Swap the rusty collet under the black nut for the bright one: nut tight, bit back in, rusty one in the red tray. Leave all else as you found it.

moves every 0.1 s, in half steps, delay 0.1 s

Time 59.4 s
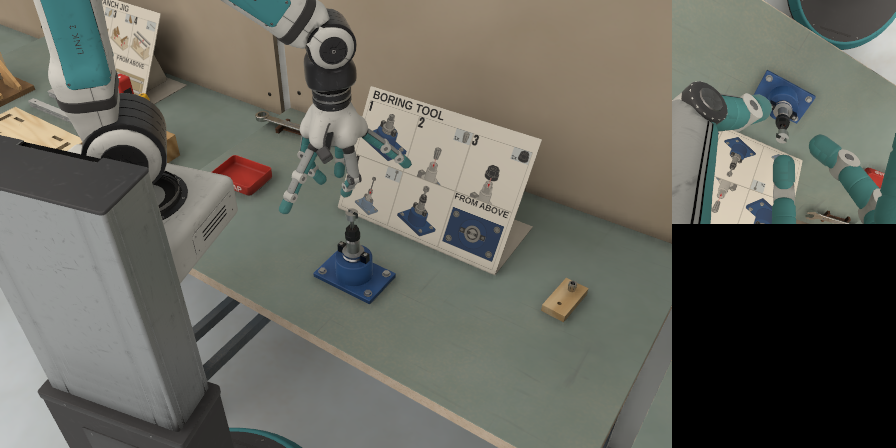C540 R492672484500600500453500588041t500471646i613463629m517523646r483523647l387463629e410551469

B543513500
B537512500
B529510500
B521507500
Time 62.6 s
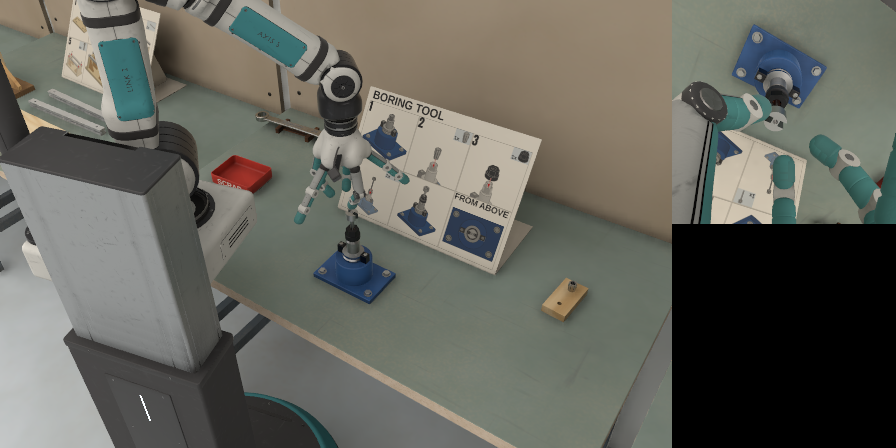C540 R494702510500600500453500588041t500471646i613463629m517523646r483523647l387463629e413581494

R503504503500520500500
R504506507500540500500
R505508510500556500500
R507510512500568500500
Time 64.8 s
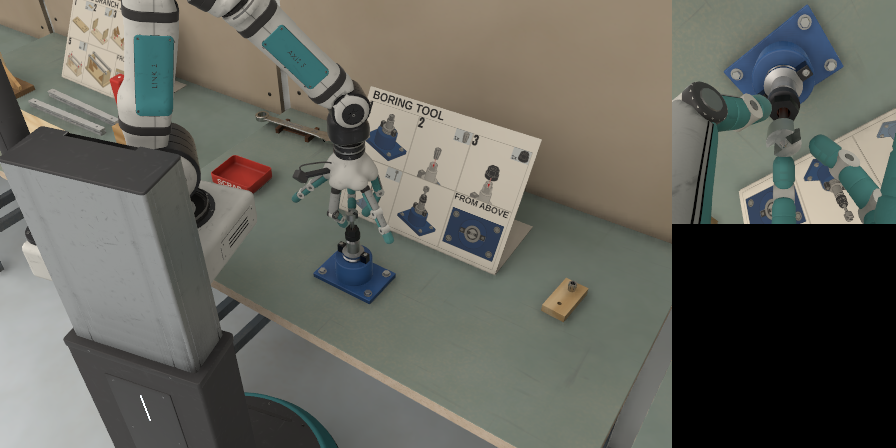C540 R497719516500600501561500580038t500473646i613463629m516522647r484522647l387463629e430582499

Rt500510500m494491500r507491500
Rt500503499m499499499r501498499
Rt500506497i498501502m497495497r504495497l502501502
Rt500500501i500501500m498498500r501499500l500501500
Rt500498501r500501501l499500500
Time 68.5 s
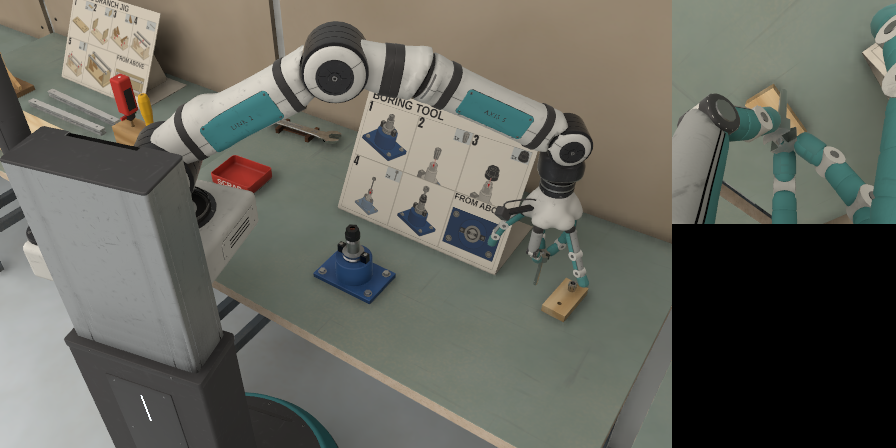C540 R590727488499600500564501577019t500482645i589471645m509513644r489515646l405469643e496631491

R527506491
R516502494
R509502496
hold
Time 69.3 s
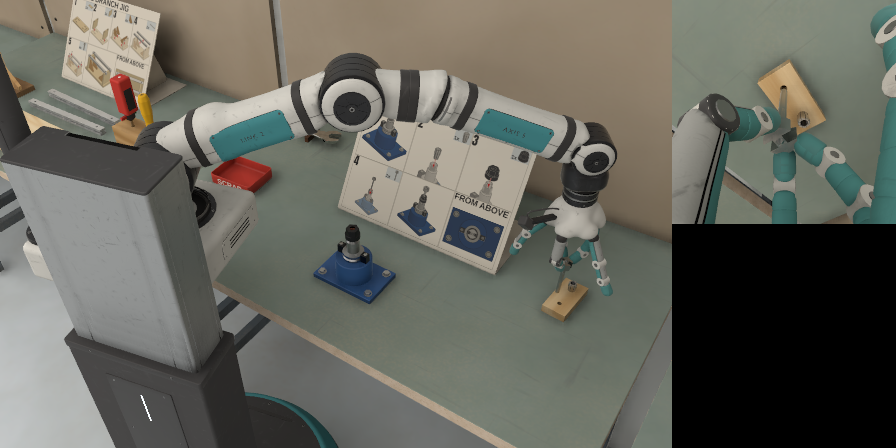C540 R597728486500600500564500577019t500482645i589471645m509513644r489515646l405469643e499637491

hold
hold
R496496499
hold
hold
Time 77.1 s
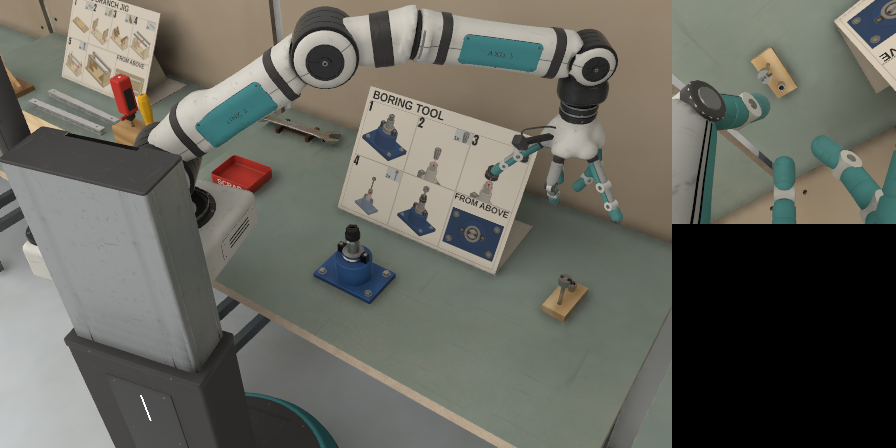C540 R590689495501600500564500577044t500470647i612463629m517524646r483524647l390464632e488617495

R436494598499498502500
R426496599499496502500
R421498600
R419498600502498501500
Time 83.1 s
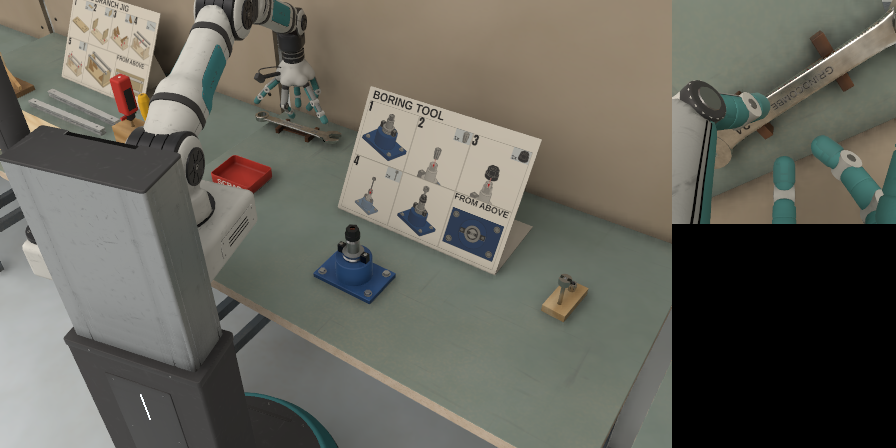C540 R464744663500600500554500584044t500470647i612463629m517524646r483524647l390464632e439637574

R499552496
R499546496
R501532498502500501500
R501518498
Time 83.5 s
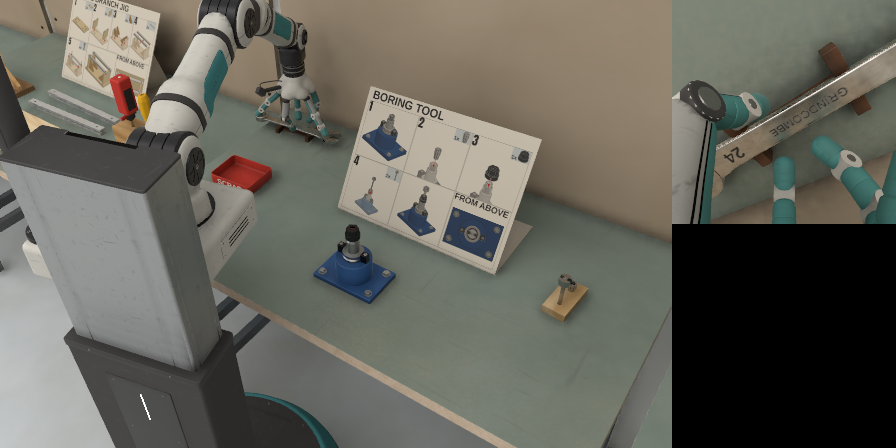C540 R463755663500600500553500585044t500470647i612463629m517524646r483524647l390464632e439642576

R501510496
hold
hold
R501498498
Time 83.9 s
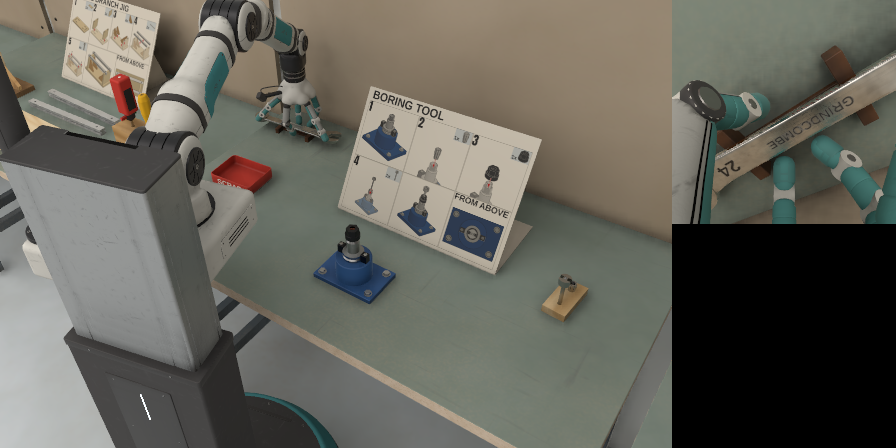C540 R463758663500600500553500585044t500470647i612463629m517524646r483524647l390464632e440644577

hold
Rt500502500m499499500r501498500l497499497
R501500496t500505500m497496500r503495500
R501502496t500508500m495493500r505493500
Rt500510500m494491500r506491500l498499498
Rt500506500m494491500r503495500
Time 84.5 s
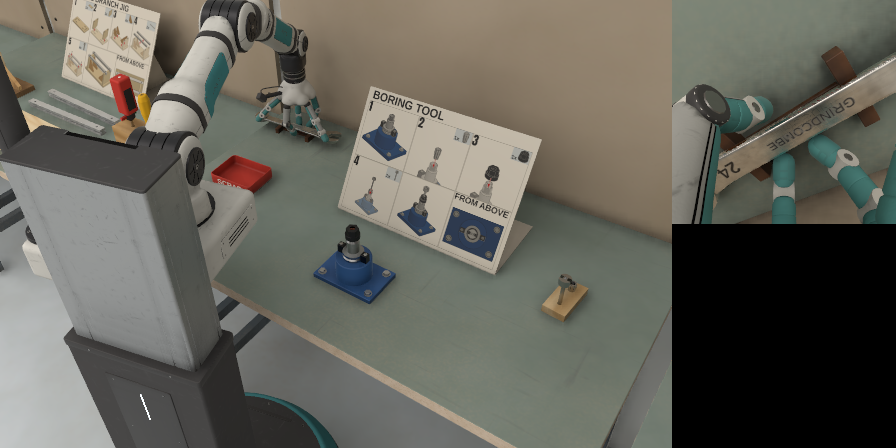C540 R463758663500600500553500585035t500475647i612463629m515521647r485521647l389464631e440644577

Rt500505500m497496500r504495500
Rt500503498m499498498r502497498
Rt500508496i498501503m498496496r504494496l501500500
Rt500511493i495502504m495492494r505491494l504501503
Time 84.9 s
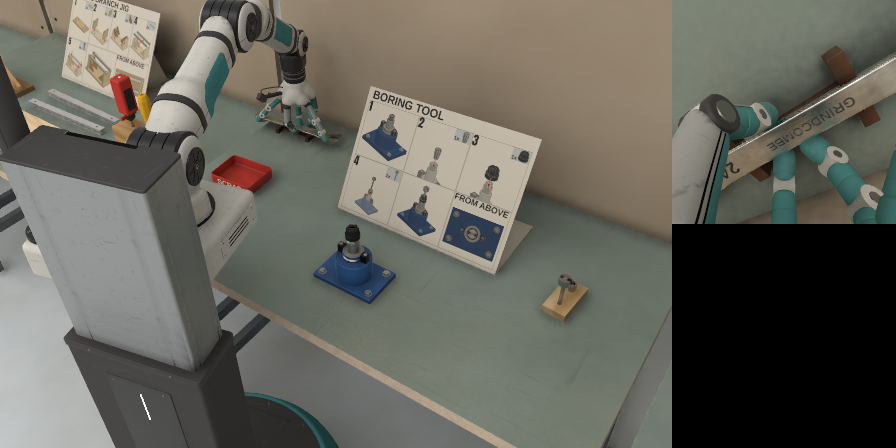C540 R463758663500600500553500585025t500479648i612463629m512517648r488517648l389464631e440644577

Rt500511494i494502505l506502505
Rt500511494i494502505l505502504
Ri494502505m496492496l503501503
Ri494502505l502501501
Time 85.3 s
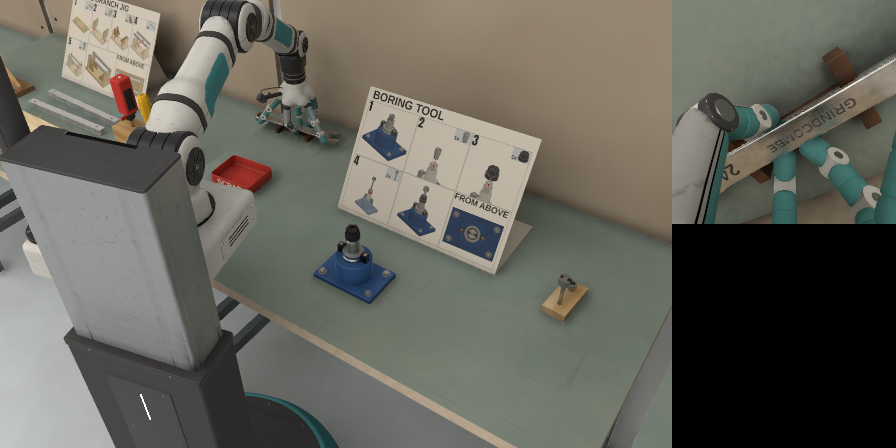C540 R463759663500600500553500585023t500480646i607465634m511517646r489516646l398467638e440645577

Ri494502504r504491496
Ri494502504l502501501
Ri494502504l505502503
R502494499i493502504m497492496l506502504
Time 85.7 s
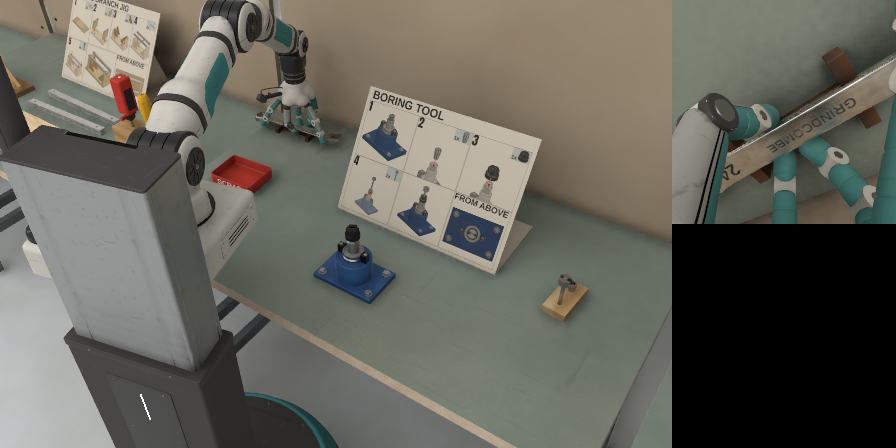C540 R463758663500600500553500585023t500480646i599468640m511516646r489516647l401467640e440644577

Ri493502504r503490495l506502503
hold
Ri495502502m497492497l503501501
Rl504501502
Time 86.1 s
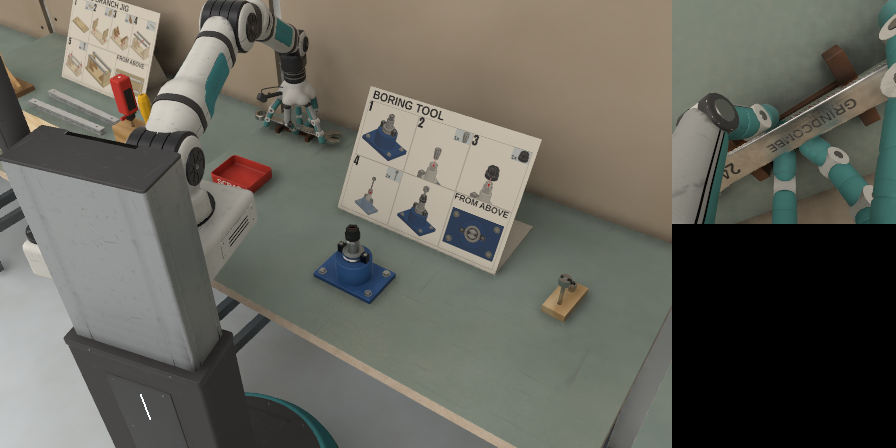C540 R464758663500600500553500585023t500480646i592470644m511516646r489516647l407470643e440645577

R499490498
R499482498
R500464494
R501442488500498500500
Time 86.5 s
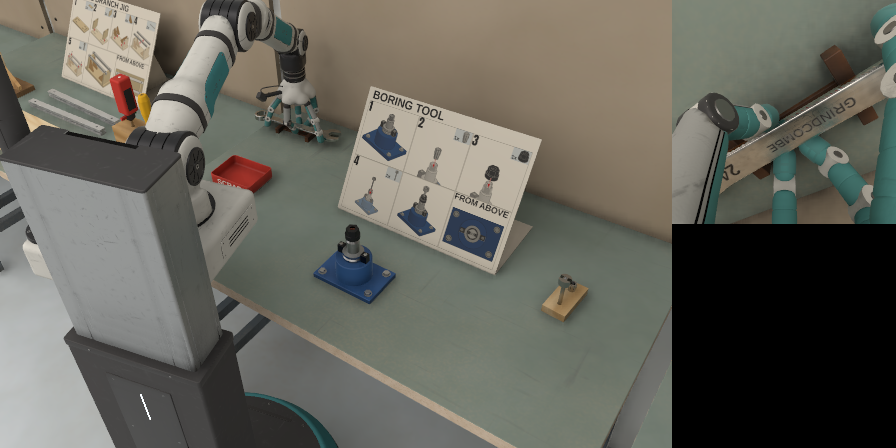C540 R463756663500600500553500585023t500480646i589471645m511516646r489516647l411470645e439642576

R499430468
R493440438500496500500
R487454409500496500500
R485462392500494500500
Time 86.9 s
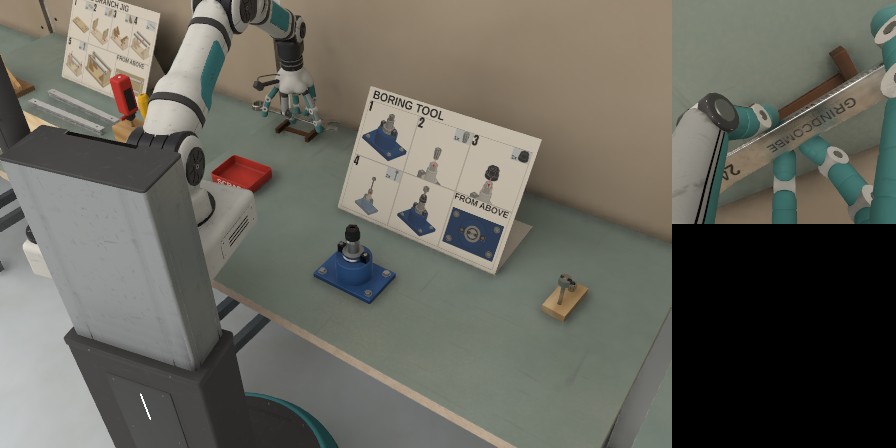C540 R462744654500600501551499586023t500480646i589471645m511516646r489516647l411470645e438624568

R484466383500494500500
R484468381498494501500
R484468381498494501500r502489495
R486466382498492501500
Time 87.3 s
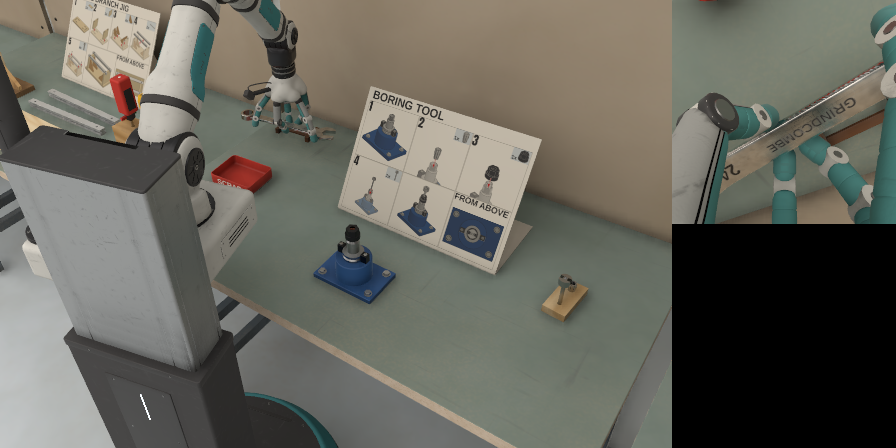C540 R459738629500600501547499588023t500480646i589471645m511516646r489516647l411470645e435606554

R484466381498492499500
R484468383498494499500
R485468385500494500500
R487468388499494502500
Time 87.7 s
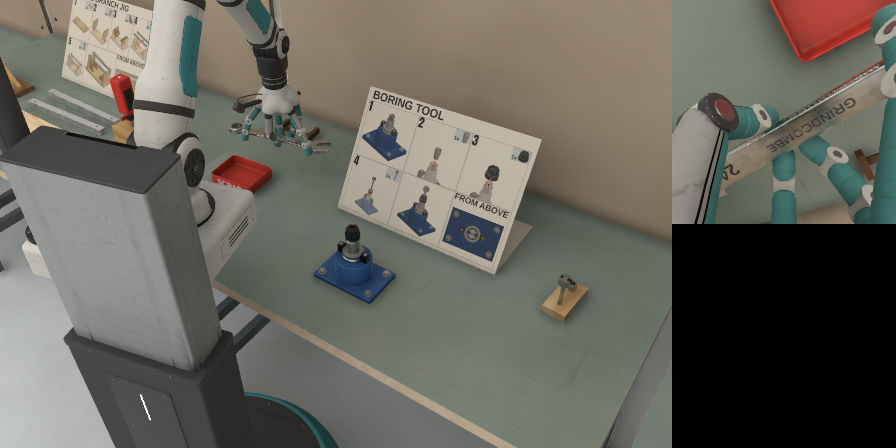C540 R455732608501600501543499590023t500480646i589471645m511516646r489516647l411470645e432595541

R487472401498494501500
R489480422m498492496l500501500
R492486448498498499500
R497488466
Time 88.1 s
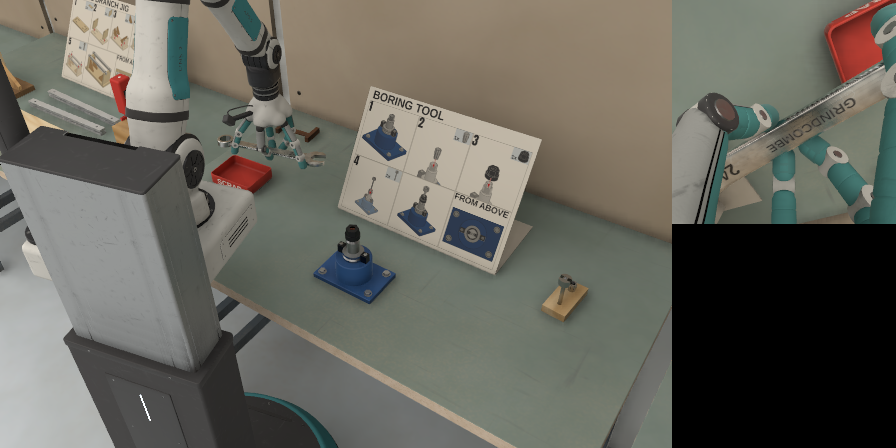C540 R452727586500600501539499592023t500480646i589471645m511516646r489516647l411470645e428586523

R498490477
R500494485
R501496490
R502496494500498500500
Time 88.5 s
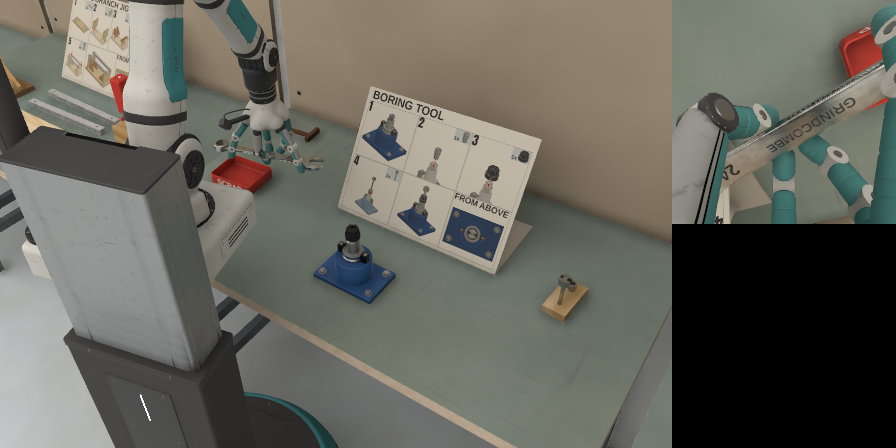C540 R452726582500600501539499592023t500480646i589471645m511516646r489516647l411471645e427585520

hold
hold
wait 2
R501498498
R499500498
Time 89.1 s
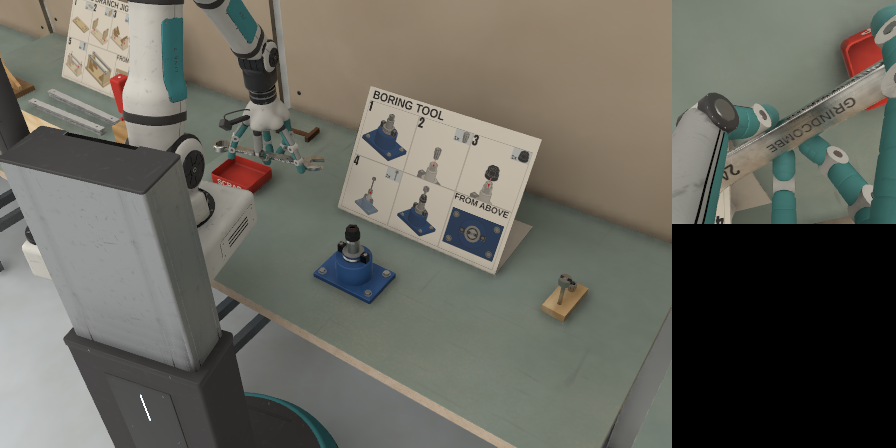C540 R452726581500600500538499592023t500480646i589471645m511516646r489516647l411471645e427585520

hold
R501498498
hold
hold
Rr501489495 B497499500
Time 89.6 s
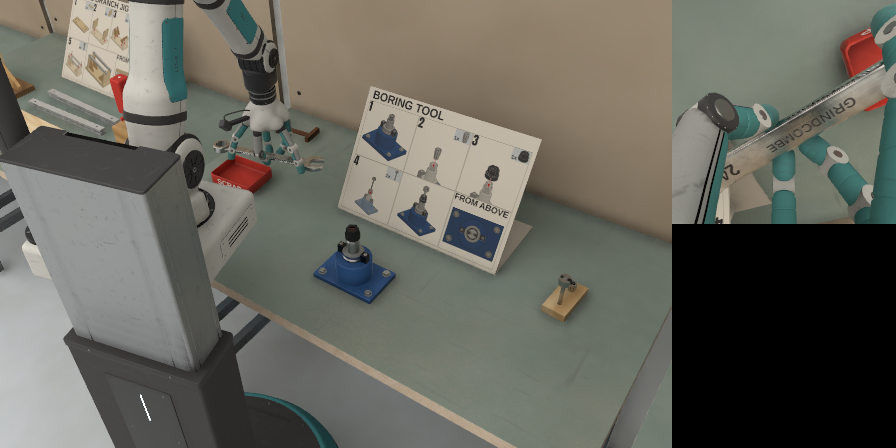C540 R452726581500600500538499592023t500480646i589471645m511516646r489516647l411471645e427585520

B488494500
B475488500
B463483500
B453479500
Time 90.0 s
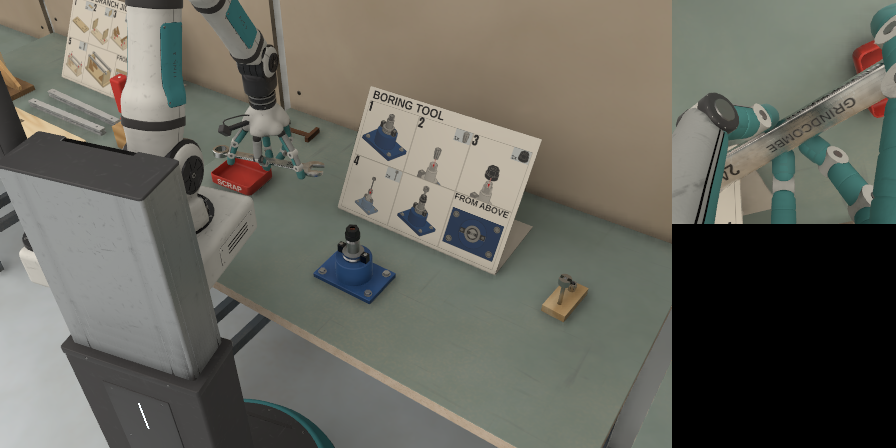C540 R452726571500600500538500592023t500480646i589471645m511516646r488515647l411471645e427585510

B447475500
B444474500
B445474501
Rt500503499m496498498r504495497 B448476501
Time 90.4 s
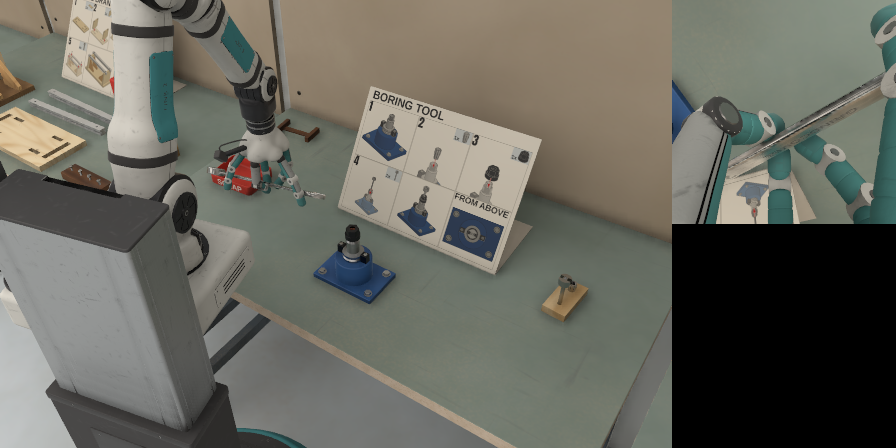C540 R453726545500600501538499592011t500488642i589471645m510510643r488509644l411471645e428585485

Rt500501500m495499498r505497497 B456479500
B466484500
Rt500502500m498499499r504497498 B478490500
B490496500
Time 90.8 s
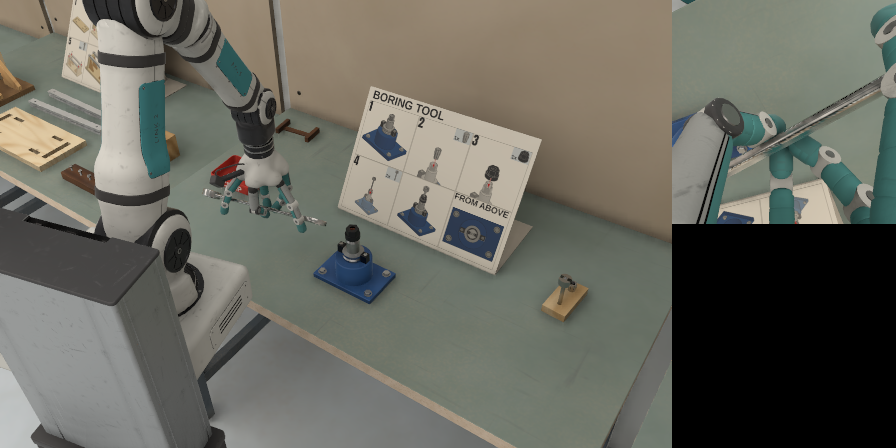C540 R454726528500600501538499592008t500488643i589471645m506509642r491509643l411471645e429585468

Rt500503498m500499500r501498499
Rt500503498m499499500r503499499
R500502500m499499500
Rt500493505i524492484m503505504r499506504l477492484
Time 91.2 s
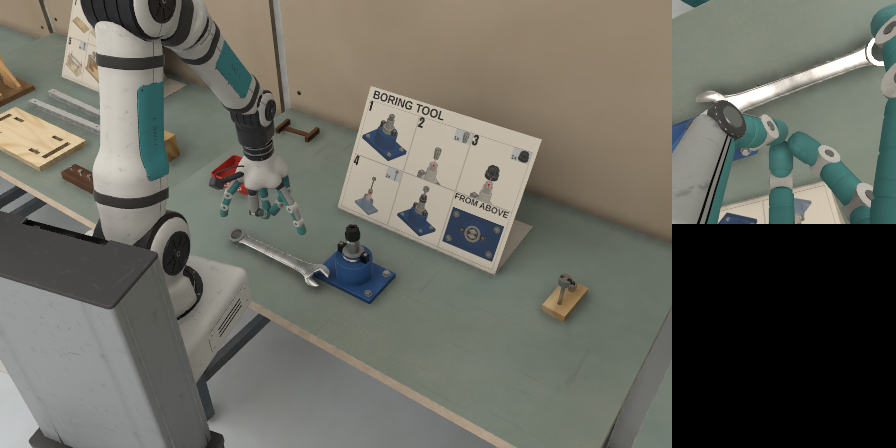C540 R453726529500600500538499592003t500492641i589471645m506508642r493507642l411471645e429585467

Rt500493504i523492485m503505503r499505503l477493485
R501498496t500499501i515495491m500501500r501501500l486495490
Rt500498501i507498494m502502501r499502501l493498494
Rt500502500i501500499m499499500r501499500l498499498
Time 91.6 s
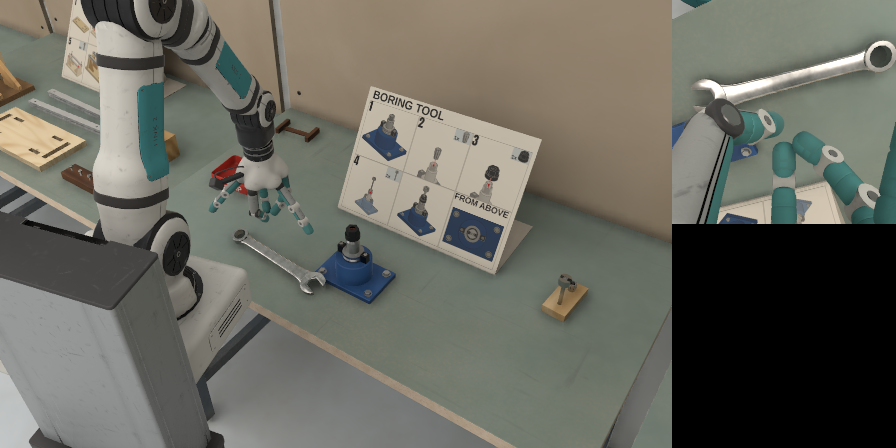C540 R454726528500600500538499592011t500487644i610464632m508512644r493510645l391465632e429585467

Rt500504498i497501503m498497499r503496498l503501503
Rt500508496i494502505m496494497r504494497l506502505
R501506498499502502500t500504497i495501504m498497497r502497497l505502504
R502518499497508503500t500493502i500500499m503505501r496506501l499500499
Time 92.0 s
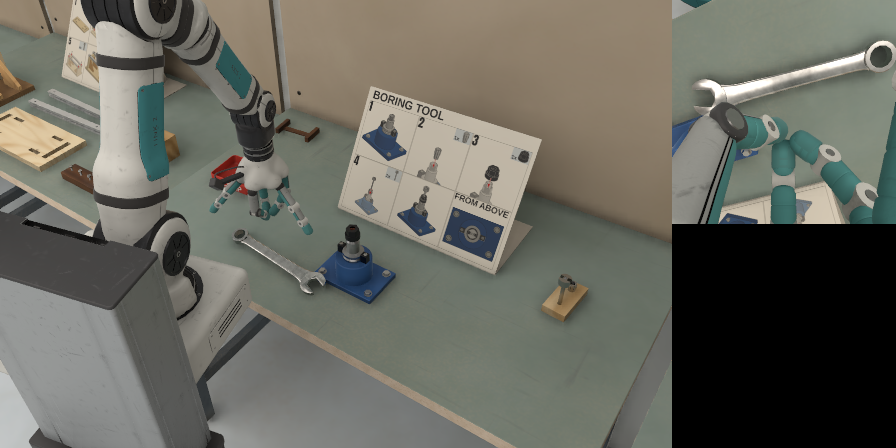C540 R454726528500600500538499592003t500492642i607465635m507509644r494507644l393465635e429585467

R506534502494514505500t500481504i506498495m508514503r491515503l494498495
R508550502491520508500t500479505i507498494m510515504r489517504l493498494
R508560502489524509500t500486502
R508564502489526509500
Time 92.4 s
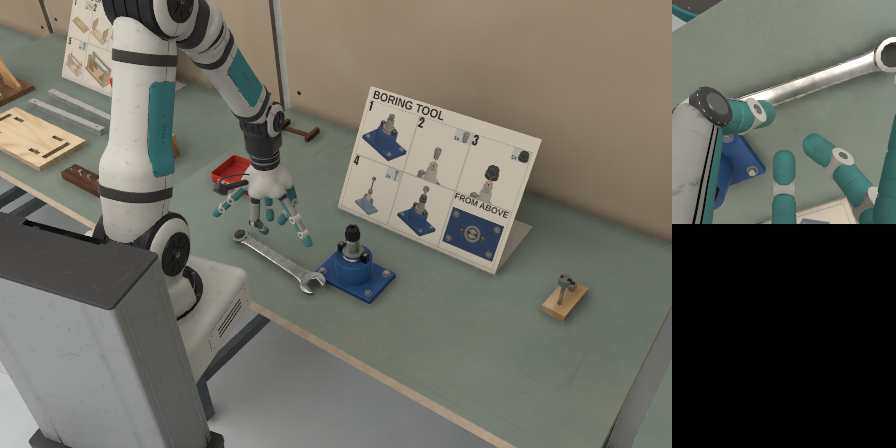C540 R454737529494600494551508586039t500472647i611464631m516522647r484522646l388464630e435591479

R508564502490526507500i503499497
R508562502488526507500
R506554502490522505500
R504542499493516504500i502499498
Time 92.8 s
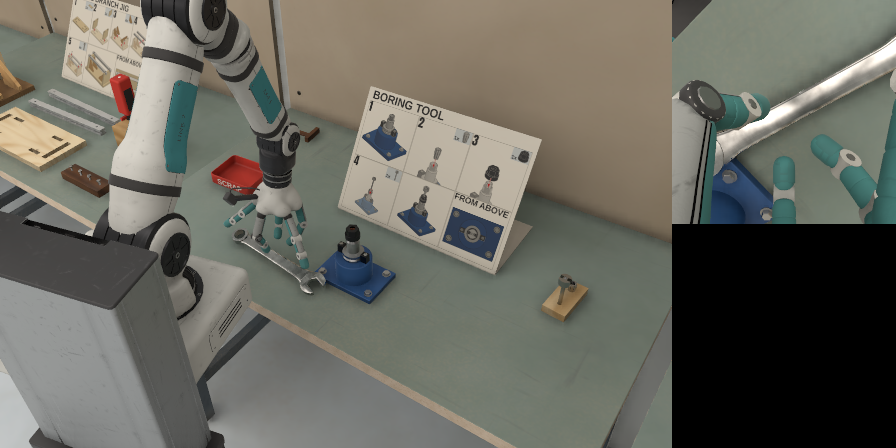C540 R456749530488598488564517575044t500470646i612464630m518524647r482525647l387464629e441598489

R502528499495510503500
R502518499
R501514498500502500500
R501518498
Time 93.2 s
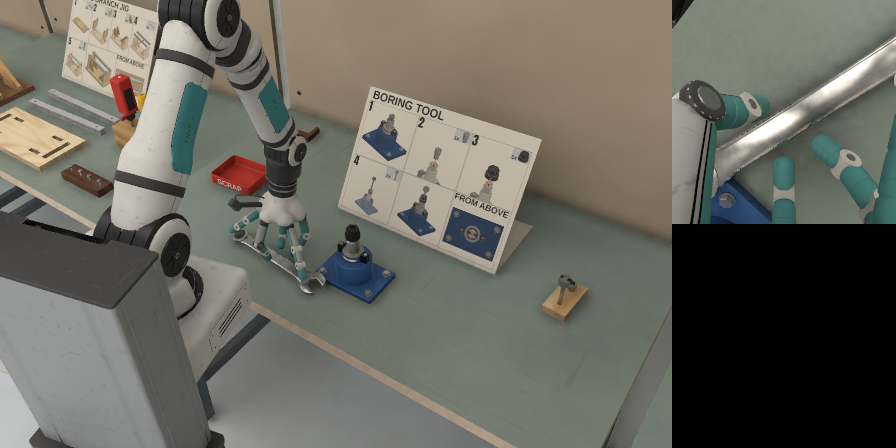C540 R456755530485598485568521570044t500470646i613463629m518524647r482525647l387464629e444603495

R501518498
R501516498
R501510498
hold
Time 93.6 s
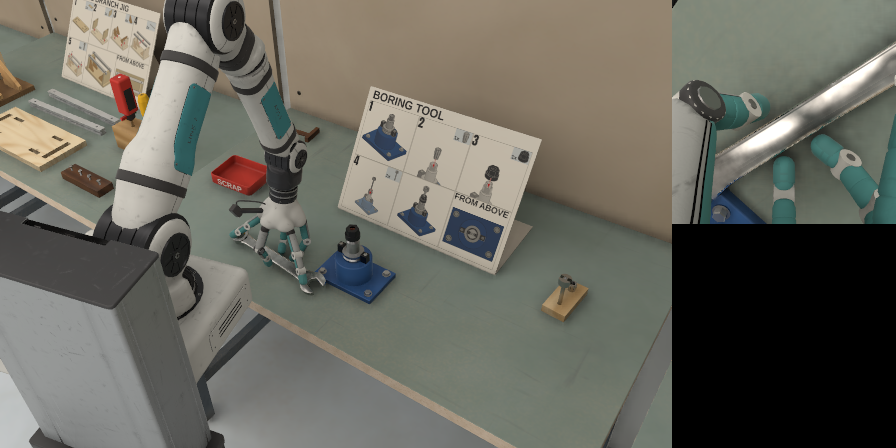C540 R456759530485598485568521570044t500470646i613463629m518524647r482525647l387464629e445606498

hold
R501500496t500501501m498498500r501498500
R501502496t500504501m496495500r503495500
R499502498t500505500
R499502498t500506500m496495500r503496500
Rt500506500m497495500r504496500
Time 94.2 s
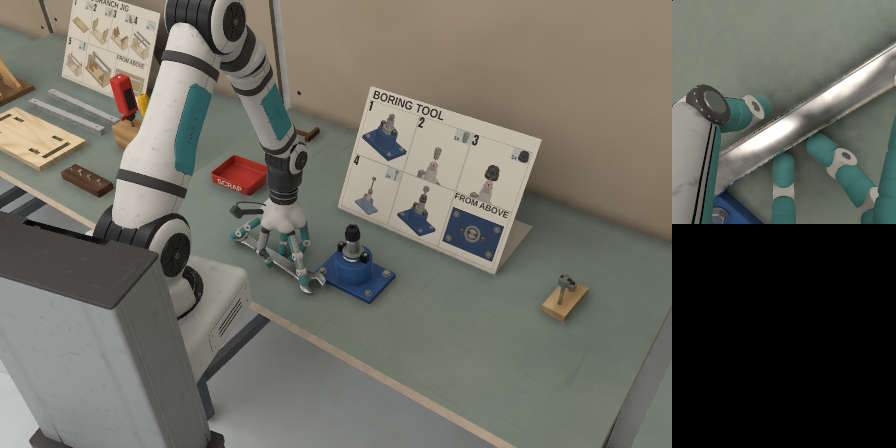C540 R456759530486598485568520570036t500473647i613463629m515520647r484521647l387464629e446606498

R501502496t500506500m497496500r503496500
Rt500506500m497495500r503496500
Rt500506500m499500500r503496500
Rt500503498m498499499r501499499
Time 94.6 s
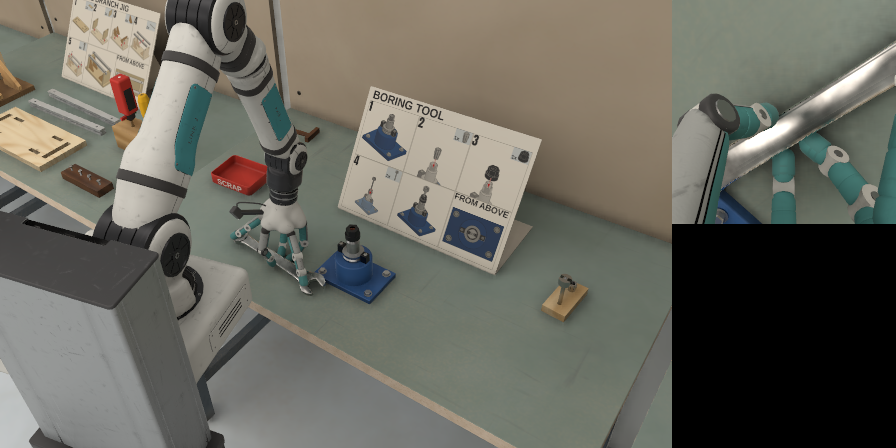C540 R456759530486598486568520570024t500480648i613463629m512515647r488516647l387464629e446606498

Rt500506496i498501501m496495497r503496497l503501502
R499502498t500510494i495502504m494491495r505493495l506502505
R499500498t500511494i493503507m494491494r506492495l506502505
R497496495i494502505m495491495l506502505
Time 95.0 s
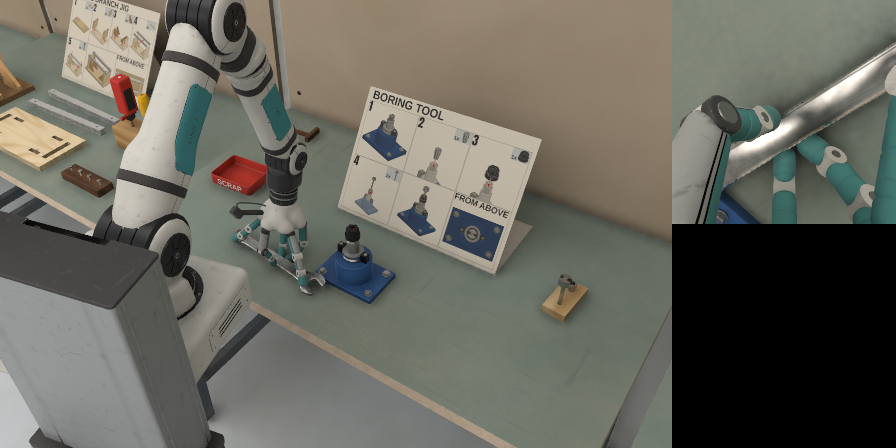C540 R456760530485598485568521570020t500483646i606466635m510515646r490516646l392465633e446607498

R497494495i495501503r504492496l506502505
R497494495i496501503m497492496r502493497l506502504
R499494496i495502503l506502504
R497494495t500506497i494502504l507502504
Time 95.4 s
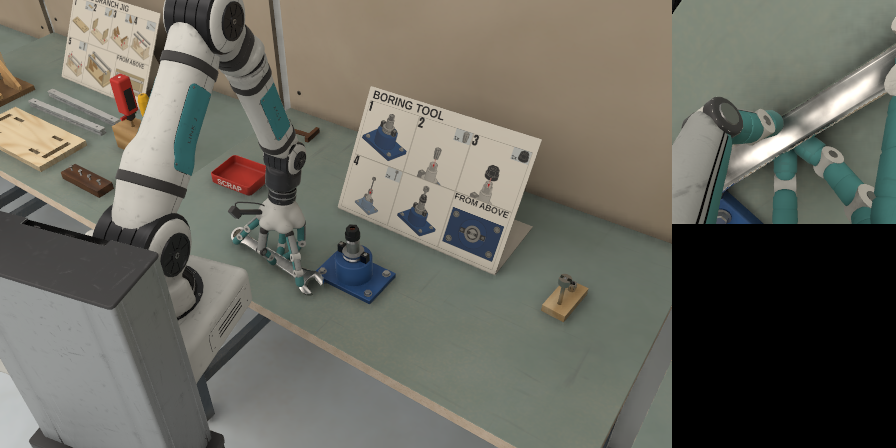C540 R455759529485598485568521570014t500486644i602467639m508513645r492513645l398467638e445606498

R496494493i496501502m498493496r501494497l507502504
R496494493i496501502
R496494493i497501502m498494497l505501503
R494494492i496502502r501496499l504501502
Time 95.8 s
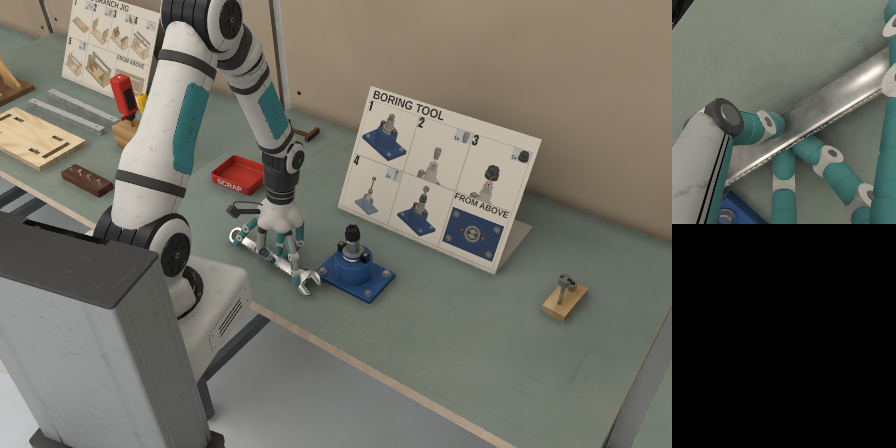C540 R455758528486598485568521570011t500487644i596469642m508511644r492511644l405469642e445605497

R494496492r501497499l504501502
R494496492i498501501l504501502
R496496493i497501501r501498499l503501502
R496496493
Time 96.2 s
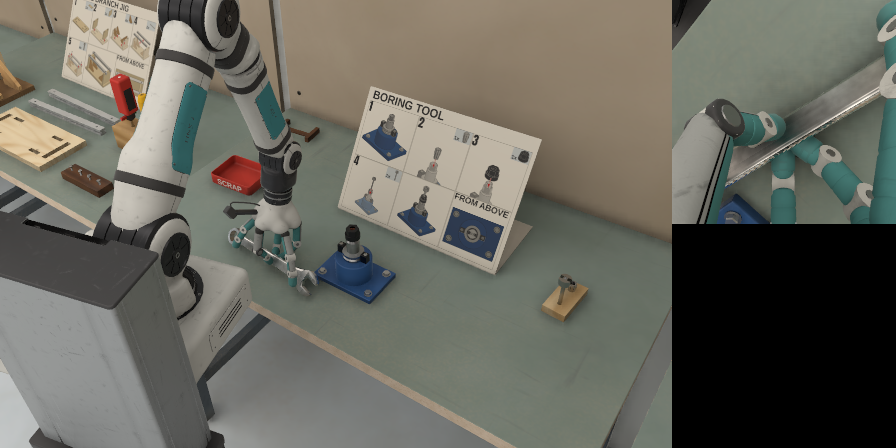C540 R453757527485598485568521570009t500488643i592470644m507510643r492510643l410470644e444604496

R496498493
R496498493r501499499
hold
R499498496t500503499
